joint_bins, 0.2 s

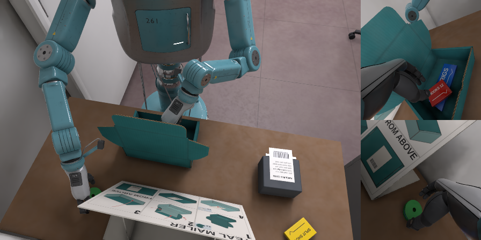R joints 72 27 -73 47 57 -44 21, 692 -270 38, 0 0 -100, 100 7 0, 72, tips 15 3 125, 21 90 126, 4 91 126. L joints 47 13 -43 102 35 -84 7, 501 12 120, 0 0 -100, -71 71 0, 24, tips 16 -27 124, 21 -66 125, 4 -67 126. Torso joints 309. Base. Camera 941 33 878, -53 1 -85, 5 100 -3

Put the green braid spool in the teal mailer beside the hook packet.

126 122 120 114 136 140 123 144 128 135 128 128 122 128 128 121 128 127 128 128 127 128 129 128 66 128 128 128 128 128 128 128 128 128 129 128 128 128
